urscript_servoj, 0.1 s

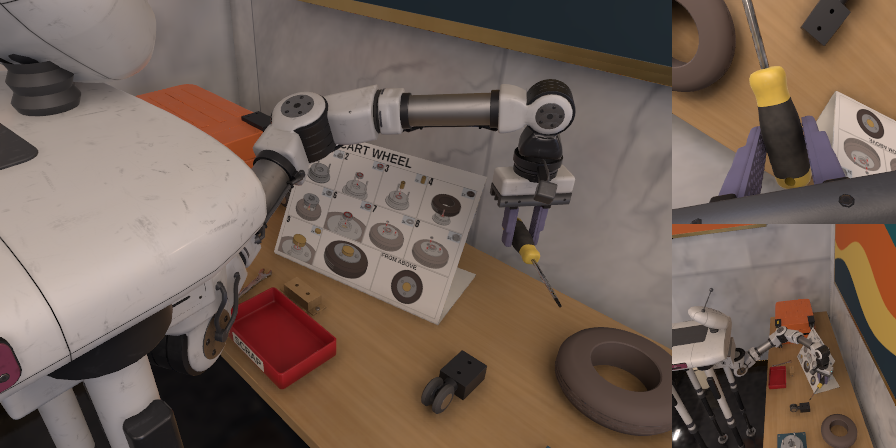R joints -23 110 84 84 71 97 70, 754 -202 243, 0 0 -100, -73 68 0, 33. Torso joints 562. Base. Camera 16 -472 745, 61 57 -55, 68 -74 0
servoj([-0.4065, 1.9216, 1.4717, 1.4682, 1.2305, 1.6941, 1.2195])
rq_move(179)
set_torso([0.562])
set_base([0.000, 0.000, 0.0000])

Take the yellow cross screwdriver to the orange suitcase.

servoj([-0.5003, 1.9741, 1.4518, 1.5981, 1.1570, 1.6714, 0.8285])
rq_move(203)
